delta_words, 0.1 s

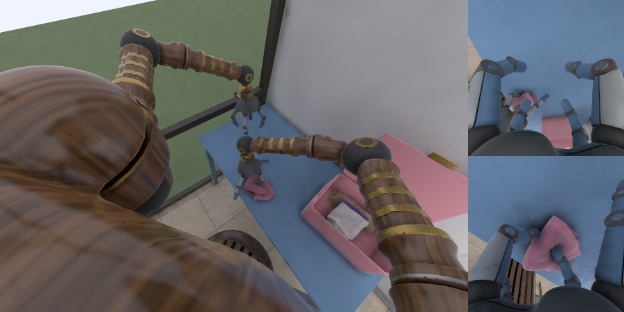R 104 869 381, 19 97 -16, 74 -25 -62, 40, tips 0 -30 178, 146 0 157, 0 30 179, -145 0 158. L 84 725 659, 12 98 -17, 23 14 96, 109, tips 0 64 179, 64 0 179, 0 -64 179, -64 0 179. Base. Head 35 58. Camera 1684, 0 85 53, 100 0 0

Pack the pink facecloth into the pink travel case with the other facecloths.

R right 5 down 2 near 4 tipnear 3 tipright 3 close 7t500503501i500500500m500495500r500500500 L right 0 open 1t500500500i500500500m500500500r500500500 E499500
